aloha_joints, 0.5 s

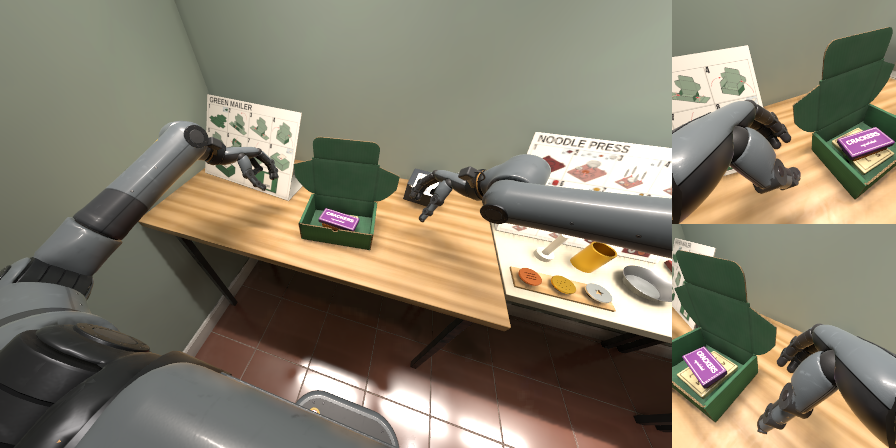R joints 92 67 -99 109 82 -19 62, 623 -48 957, -11 50 -86, 96 29 4, 65, tips 17 -7 124, 26 73 125, 6 75 125, -13 41 67. L joints 10 67 5 101 92 -64 15, 580 382 961, 0 -51 -86, -100 9 -5, 38, tips 17 -20 123, 26 -73 125, 6 -74 125, -13 -40 67. Torso joints 598. Head 18 47. Camera 126 24 1352, 65 21 -73, 31 -95 0
[0.167, 1.178, 0.089, 1.770, 1.597, -1.111, 0.262, 0.39, 0.017, -0.020, 0.123, 0.026, -0.073, 0.125, 0.006, -0.074, 0.125, -0.013, -0.040, 0.067, 1.598, 1.175, -1.733, 1.908, 1.437, -0.337, 1.083, 0.68, 0.017, -0.007, 0.124, 0.026, 0.073, 0.125, 0.006, 0.075, 0.125, -0.013, 0.041, 0.067, 0.598, 0.312, 0.820]

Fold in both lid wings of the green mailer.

[0.311, 1.120, -0.022, 1.677, 1.481, -1.015, 0.536, 0.35, 0.017, -0.021, 0.123, 0.026, -0.071, 0.125, 0.006, -0.071, 0.125, -0.013, -0.040, 0.067, 1.499, 1.063, -1.636, 1.754, 1.179, -0.340, 1.521, 0.48, 0.017, 0.009, 0.124, 0.026, 0.072, 0.125, 0.006, 0.071, 0.124, -0.013, 0.040, 0.067, 0.598, 0.312, 0.820]
